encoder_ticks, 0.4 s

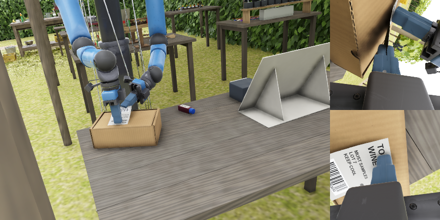R joints -10 27 69 1 -93 -57, 600 -120 99, 4 2 -100, 92 -39 3, 0. L joints -22 -4 84 71 -31 21, 509 -73 112, 58 -75 -30, 31 -13 94, 0. Torso joints 768. Base. Camera 1612 -206 536, -89 24 -39, 30 95 -11
1932,2356,2834,2056,985,1400,0,1799,2008,3007,2857,1698,2290,0,768,0,0,2048

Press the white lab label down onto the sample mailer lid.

1932,2355,2820,2056,1000,1400,0,1799,2009,3006,2855,1698,2293,14,768,0,0,2048
